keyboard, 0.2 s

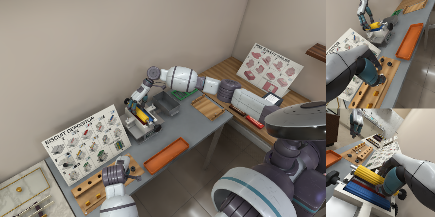R -119 1017 940, -13 99 -11, -75 -17 -64, 32, tips 22 32 153, 34 84 154, 9 85 154. L -149 1059 527, 0 100 0, 6 0 -100, 11, tips 21 -36 153, 23 -80 155, 9 -54 93. Base. Camera 2052, 3 73 68, 100 -4 0

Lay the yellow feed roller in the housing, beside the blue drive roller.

R> a1 f1 x15
